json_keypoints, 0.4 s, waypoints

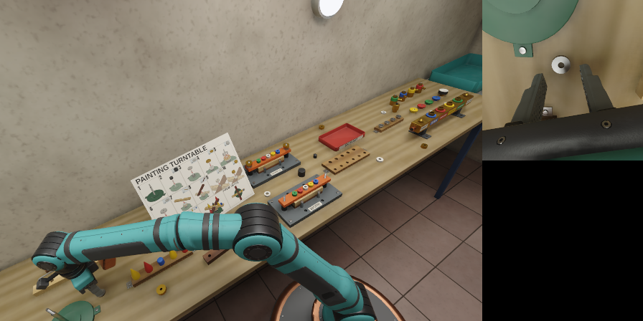R -260 808 47, 1 0 -100, 39 92 0, 42. Base. Camera -401 145 840, 69 34 -64, 36 -93 -11
{"arm": {"points": [-260.4, 808.3, 166.6, -271.9, 779.8, 46.5, -247.6, 836.4, 46.6]}, "base": [0.0, 0.0, 0.000]}

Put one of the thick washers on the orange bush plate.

{"arm": {"points": [-261.3, 808.1, 132.1, -272.8, 779.7, 12.1, -248.5, 836.3, 12.1]}}
